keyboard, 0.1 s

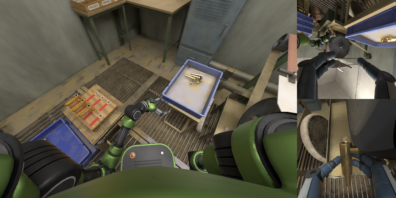R 644 805 142, 41 74 53, 79 0 -61, 20, tips 0 -19 145, 12 19 146, -12 18 146. L 120 590 302, 94 35 1, -2 3 100, 51, tips 0 35 145, 12 -34 146, -12 -33 147. Base. Head -4 58. Camera 1284, 0 85 53, 100 0 0

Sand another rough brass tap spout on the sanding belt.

R> f1 w1 x15
